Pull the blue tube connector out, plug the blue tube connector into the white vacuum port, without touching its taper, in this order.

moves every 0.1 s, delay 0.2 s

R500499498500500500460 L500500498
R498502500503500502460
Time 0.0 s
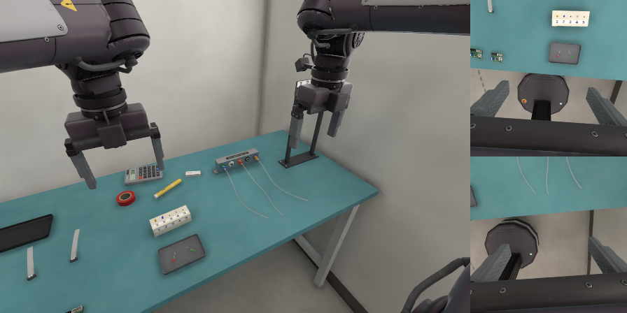C533 R546560362500600500589500546110e576494292 L448563332500600500589500546110e437500256

R496507504507500505460e518507496
R494511506510500507500e528513493
R492514508513501510500e538522496
R490515510514501511460e541530498 L499499498
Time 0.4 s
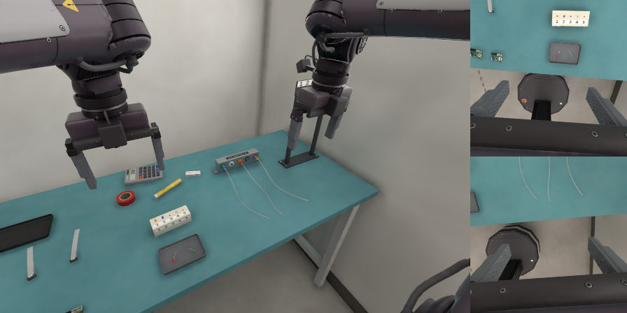C533 R545563364495600507589501546109e580495290 L449563332500600500589500546110e437500256

R489514511515501511460e538534499
R488514512515501511460e535537499
R488514511515501512471e532541500 L499500498
R488514511515501512500
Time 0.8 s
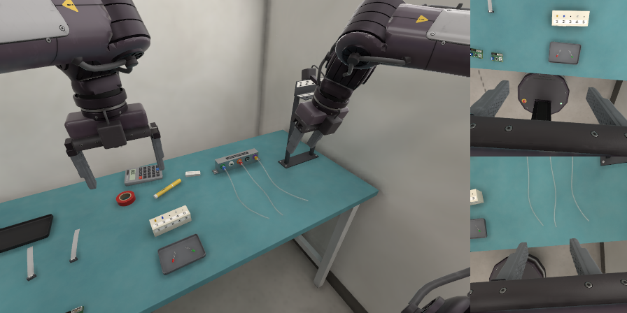C533 R540570369479594528589506546052e597508288 L448563332500600500589500546110e437500256

R488513512515502511500
R488514513515502510500
R486515513515502510500e514536497
R484516515515502511500
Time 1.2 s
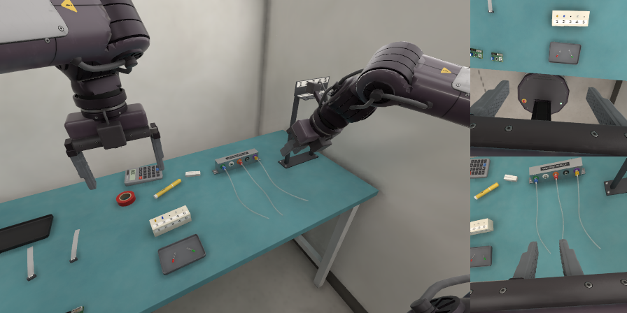C533 R535576375465580549588511546030e610528288 L448563332500600500589500546110e436500256

R483517516515503511500
R480520520513503510500
R477525525510502508500
R475528528506501505500
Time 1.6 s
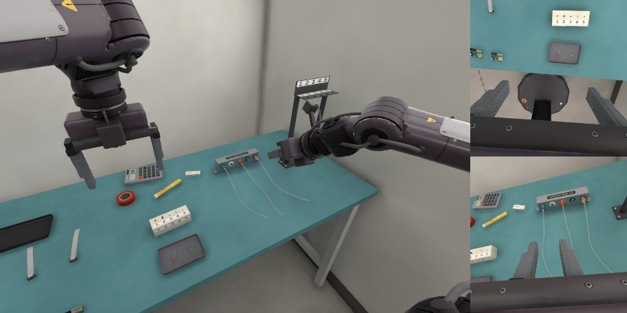C533 R527584383455560566588515545030e615538287 L448562332500600500589500546110e437500256

R475528529503501501500
R475527529500500498500
R475526529496500495500
R474525528492499491500e451548540
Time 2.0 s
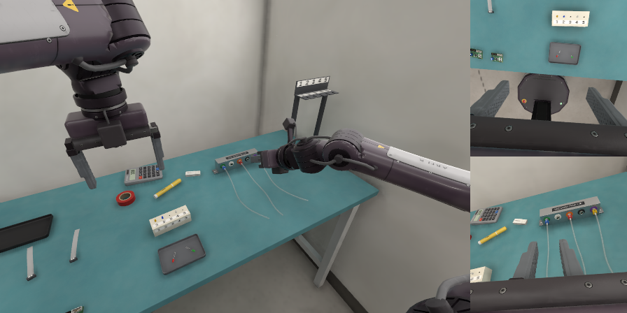C533 R516596396453553571587517545030e610557299 L448563332500600500589500546110e437500256

R474525527490498487500e443529542
R475523526489498486500
R477521525488499486500
R479519526489499487500
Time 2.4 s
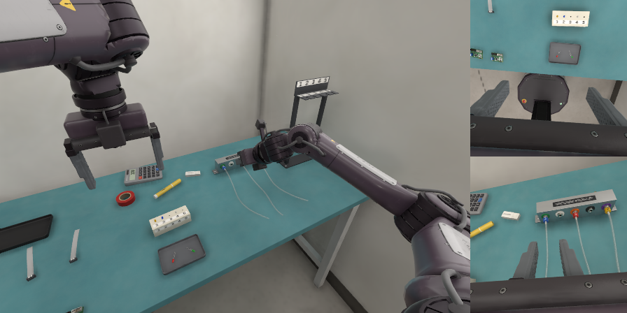C533 R504608409460567562588510546030e591577316 L448563332500600500589500546110e436499256

R480518526491500489500
R482518526493501492500
R484516524496501496500
R488513520
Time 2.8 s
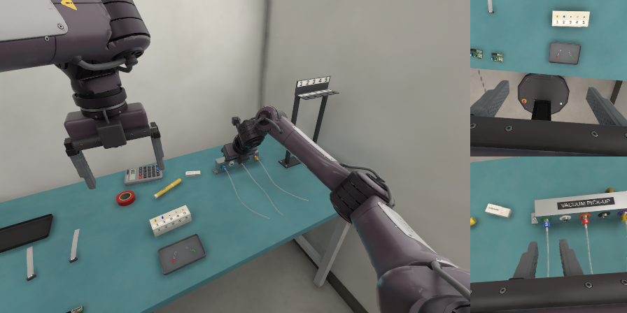C534 R494617421473582550588501547030e564575329 L448562332500600500589500546110e437500256

R493510515
R497507509
R500503503
R501500500501500500500
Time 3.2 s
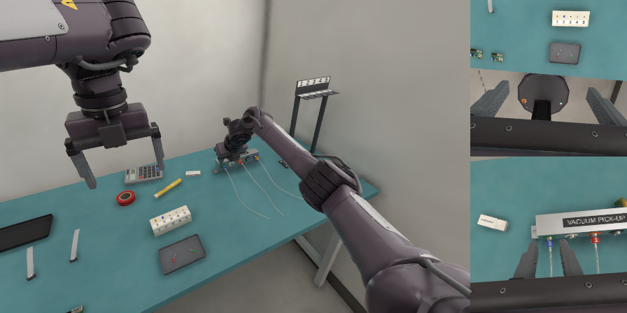C534 R489622430475584548589500546030e547570332 L449562332500600500589500546110e437499256

hold
hold
hold
hold
R500498496
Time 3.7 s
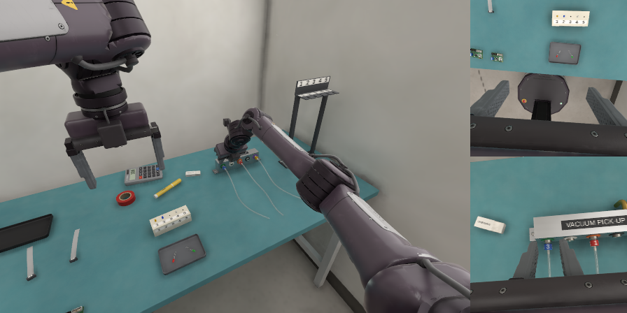C534 R489623431475584549589500546030e546570332 L449562332500600500589500546110e437499256

hold
R500498497
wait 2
R499507497
R499515496
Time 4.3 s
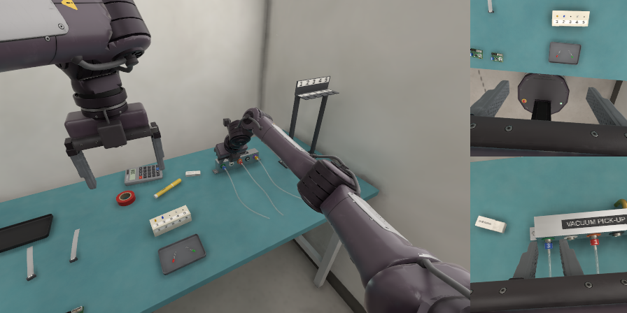C534 R489622430475584549589500546030e546570332 L449562332500600500589500546110e437499256

R500519497
R499518499
R499516499
R499511499
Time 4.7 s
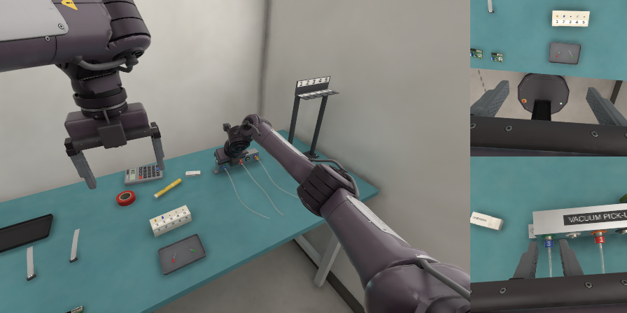C534 R489628430475584549589500546030e546573332 L449562332500600500589500546110e437499256

R500506498
R499502498
R500500498
hold
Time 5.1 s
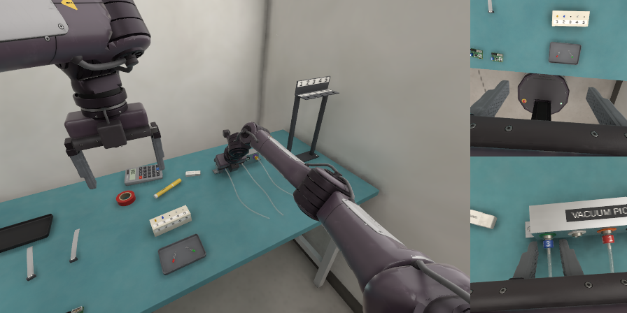C534 R488634430475584549589500546030e545575331 L449562332500600500589500546110e437499256

hold
R500498498500500500470
hold
hold
hold
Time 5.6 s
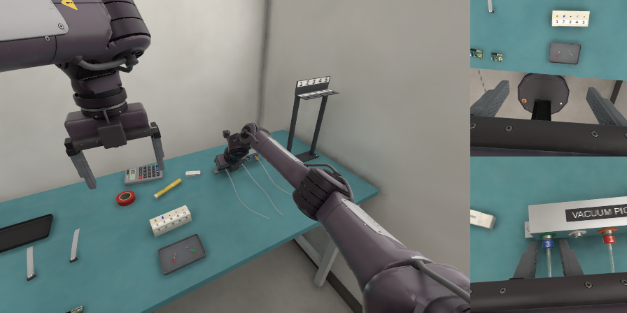C534 R488635431475584549589500546030e544574331 L449562332500600500589500546110e437499256

hold
hold
R500498496
R501498494
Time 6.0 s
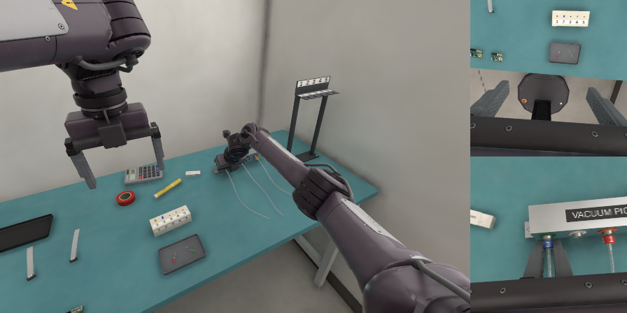C534 R488635431475584548589500546012e544574331 L449562332500600500589500546110e437499256

R503498492
R504498490
R504498489
R505498488
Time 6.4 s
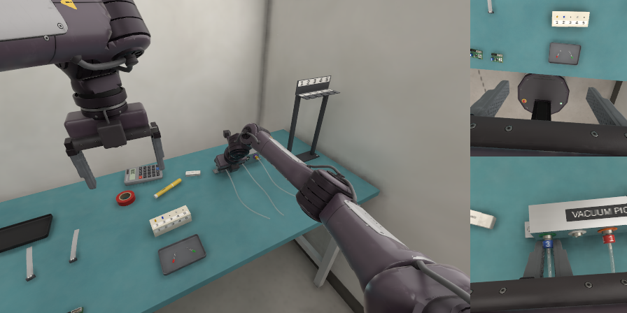C534 R489634430475583549589500546012e546575330 L449563331500600500589500546110e437499255

R507499487
R509499487
R513499493
R518501499
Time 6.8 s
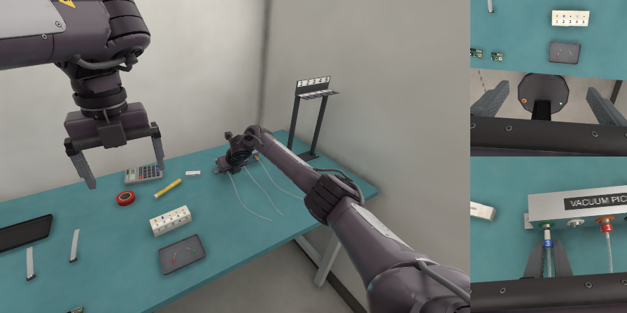C534 R491634427475584549589500546012e550577330 L449562331500600500589500546110e437499255

R519500505
R514498507
R509497508
R503498506
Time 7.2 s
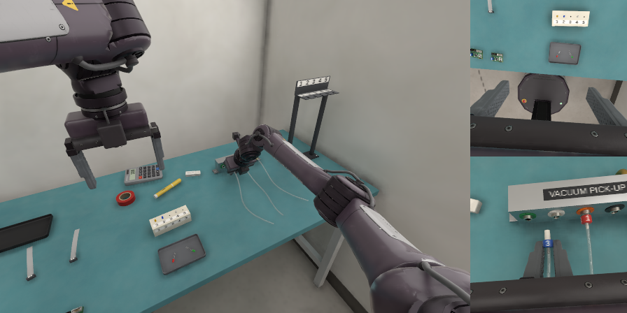C534 R498635428475584548589500546012e556578329 L448563332500600500589500546110e437500256

R500499504
hold
R499498499
hold
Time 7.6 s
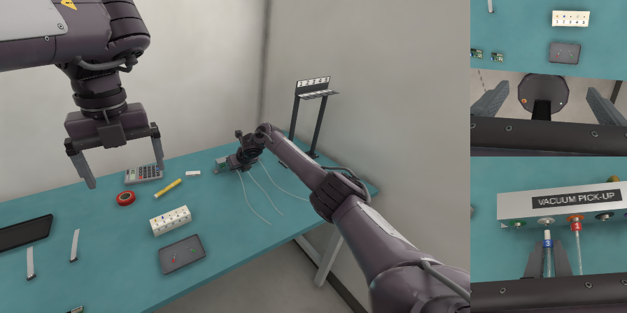C534 R499635431475584548589500546012e553576330 L448562332500600500589500546110e437500256

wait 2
R499499500501500500500
R498499502
R498498501501500501500
R498498501
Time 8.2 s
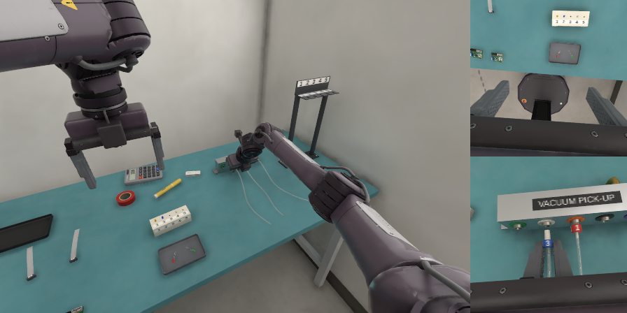C534 R499635431475584549589500546012e553576330 L449562332500600500589500546110e437499256

R498499501
R498499501
hold
R499499499
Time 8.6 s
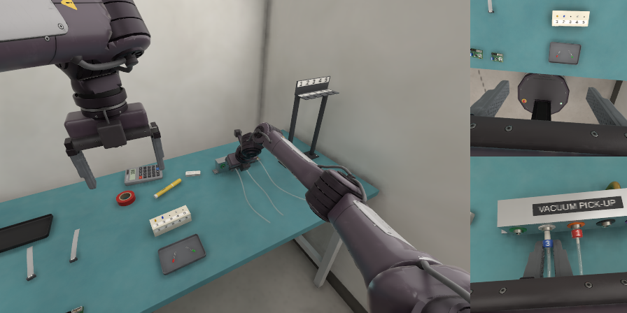C534 R498635433474583549589500546012e551575331 L448562332500600500589500546110e437499256

hold
hold
R498498501
R497498503
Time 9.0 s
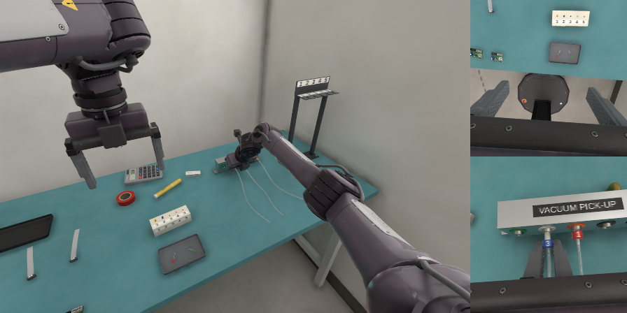C533 R498635434474583549589500546012e550575331 L448562332500600500589500546110e437500256

hold
R498498500501500500500
R499498500
hold
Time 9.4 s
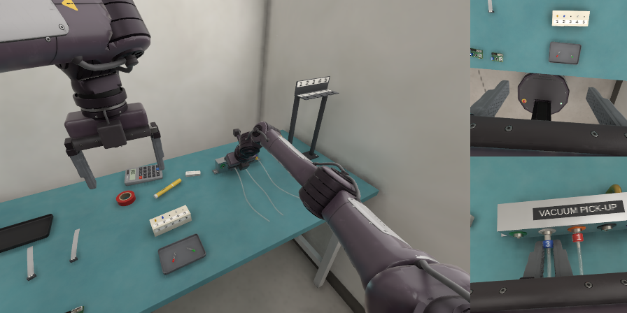C533 R497635434474583549589500546012e547574332 L448562332500600500589500546110e437500256

R499498500501500500510
R499498500501500500507
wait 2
R500498497
R502496492499500500500
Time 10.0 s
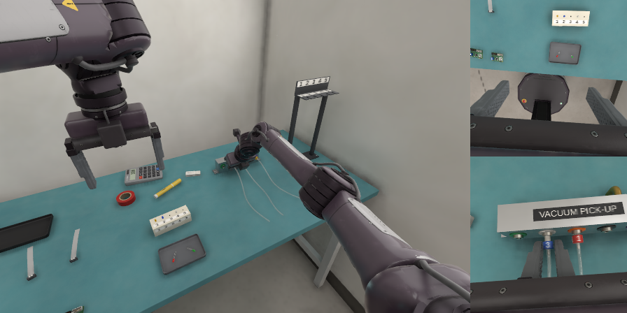C533 R497635435474583550588499547023e547574331 L448562332500600500589500546110e437500256

R505495488
R505496489499500500500
R504497492
hold
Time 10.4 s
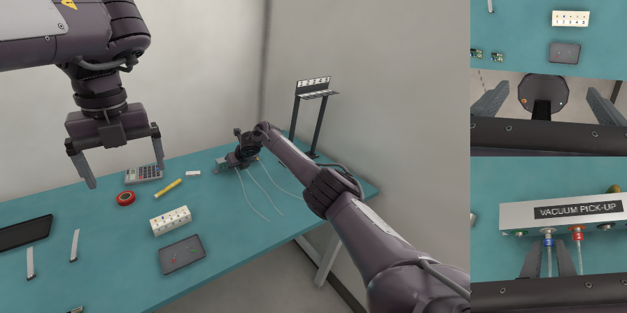C534 R498634433474583549588500547019e551575331 L449562332500600500589500546110e437499256

R500499497
hold
hold
R500498498500501500481
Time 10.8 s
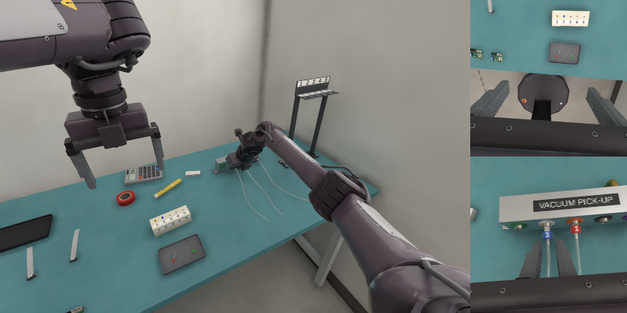C534 R499633431474584548588500547019e553576331 L448562332500600500589500546110e437499256

hold
hold
hold
hold
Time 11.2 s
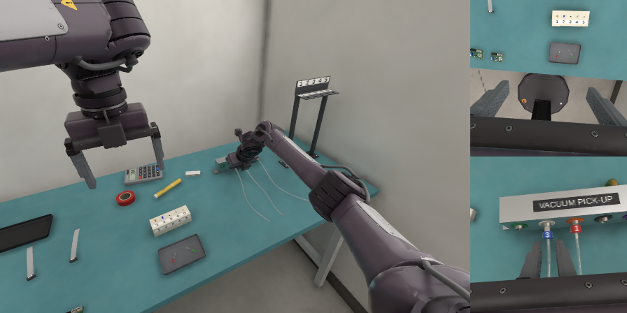C534 R499633431475584548589500546011e553576331 L448562332500600500589500546110e437499256

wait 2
R499499500
R498499502
R496498504
R495498506501500500500
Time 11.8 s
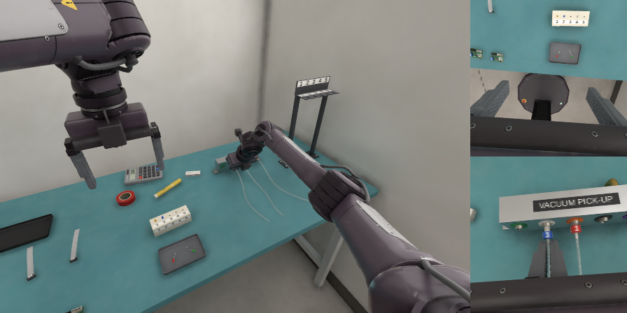C533 R499633431475584548589500546004e552575331 L448562332500600500589500546110e437500256

R494498507
R494498508
R493498510 L499501500
R493498510
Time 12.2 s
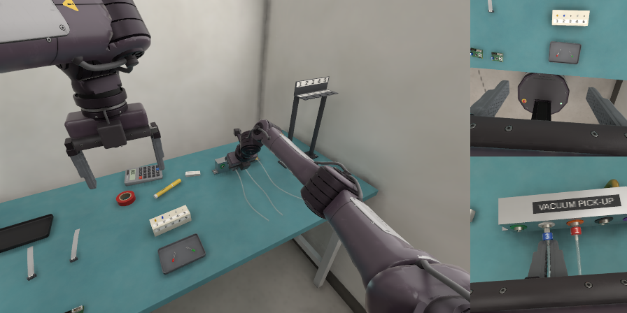C533 R498634433475585547588500547004e547573332 L448562332500600500589500546110e437500257

R493499508
hold
L498501501
hold
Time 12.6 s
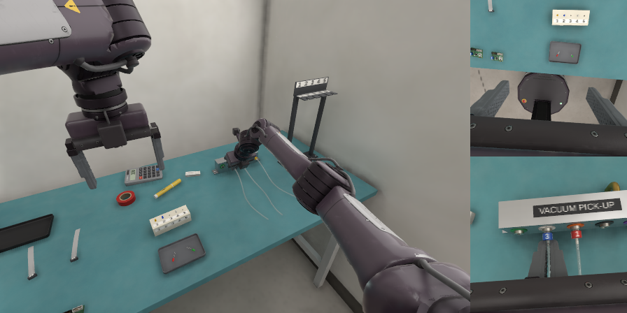C533 R498633435476585546588500547004e543571334 L448562333500600500589500546110e437500258

hold
R497499504
R499499500
R500498497
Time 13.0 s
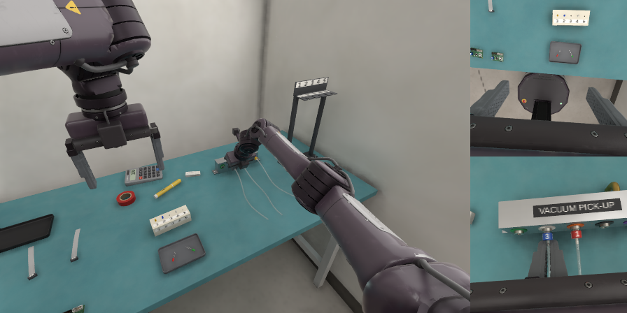C533 R498633435476585546588500547004e542571334 L448563333500600500589500546110e437500258

R500498495
hold
R501498495
hold
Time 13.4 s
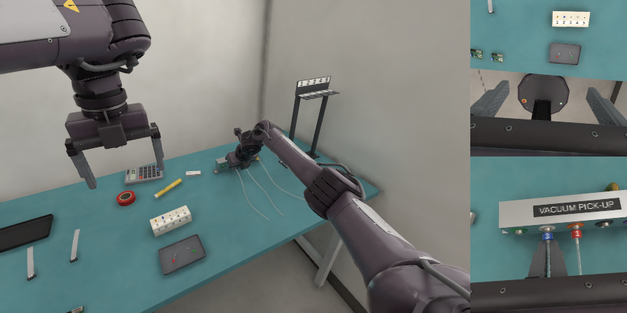C534 R499633432475584548589500546004e550574331 L448563332500600500589500546110e437500256

hold
R501499496500500500530
hold
R500499497 L499500498
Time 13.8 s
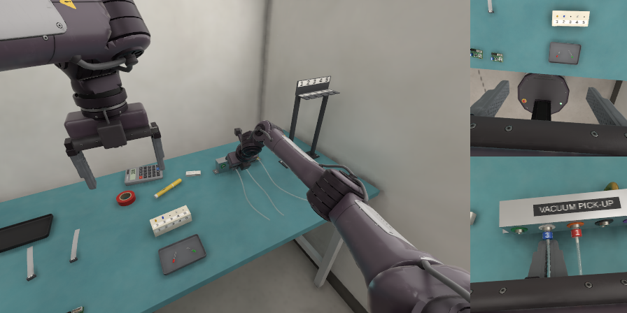C534 R499633432475584549589500546004e552575330 L449562331500600500589500546110e437499255

hold
hold
R500499498
R500497497e495493503 L500500498
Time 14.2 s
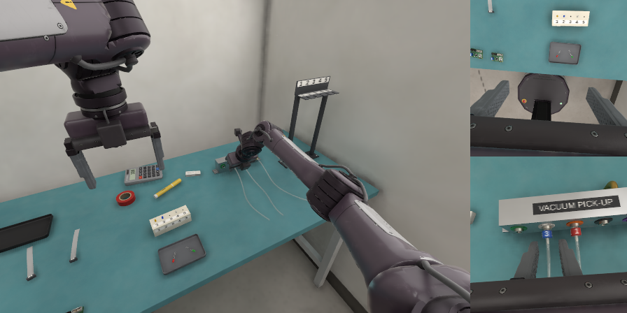C534 R499633432475584549589500546034e551575331 L448562332500600500589500546110e437499256

R500492495e500493502
R503485493e503496502
R505477489e508497501
R506470485
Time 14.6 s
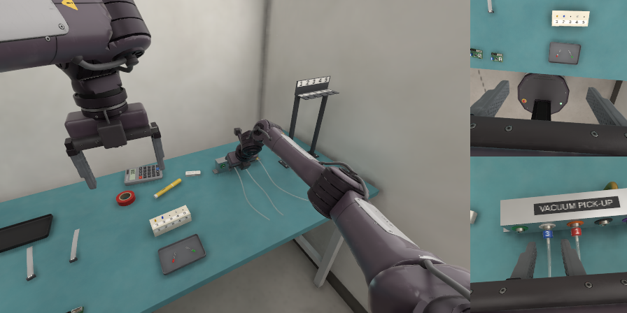C534 R499632432475584549589500546034e552574331 L449563332500600500589500546110e437500256

R508468483
R508469483
R507473485 L499500498
R505480488
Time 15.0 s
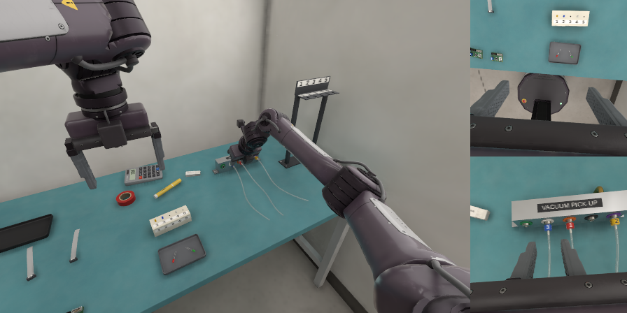C534 R502621426475583549589500546034e560573330 L449562332500600500589500546110e437500256

R502489493 L499500498
hold
hold
hold
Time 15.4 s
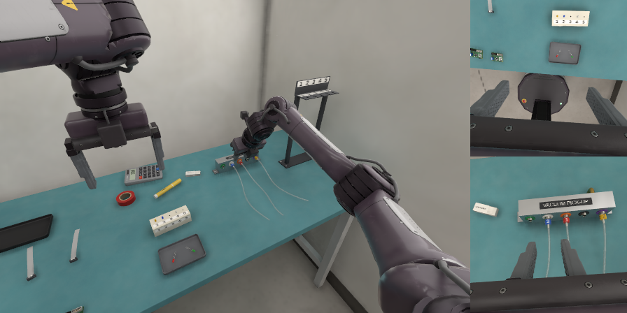C533 R504612422475583549589500546034e565571330 L448562332500600500589500546110e437500256

hold
hold
hold
hold
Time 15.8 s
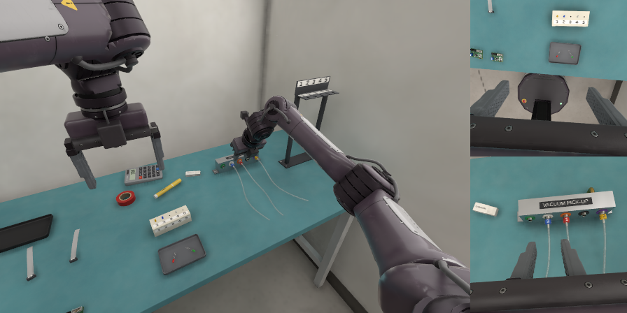C534 R504612422475584549589500546034e565571330 L448562332500600500589500546110e437500256

hold
hold
hold
hold
